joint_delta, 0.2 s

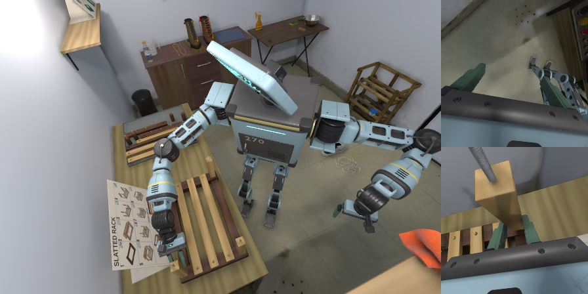R joints 91 34 -90 64 96 -33 -19, 698 -191 138, 54 47 -70, 66 -75 0, 31. L joints 115 101 -117 134 -103 79 -145, 261 435 136, 0 0 -100, 0 -100 0, 110. Torso joints 484. Base. Camera 743 108 1084, -56 -31 -77, -38 92 -9

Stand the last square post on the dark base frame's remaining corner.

R490489500480503488490469 L500497500499501500502500 B500500500
